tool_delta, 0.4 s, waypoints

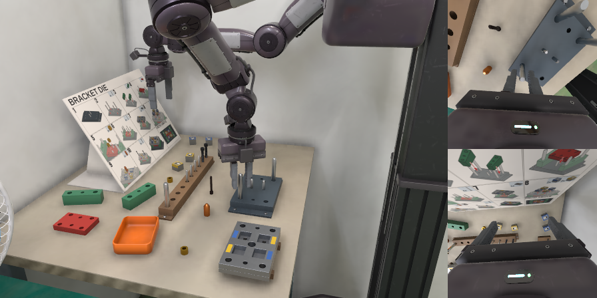R -211 343 1215, 0 100 0, 28 0 96, 110. L 39 461 853, 0 100 0, 97 0 24, 24. Camera 531, 0 39 92, 100 1 0

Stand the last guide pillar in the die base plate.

R500500500500500500500 L501485424500500500504
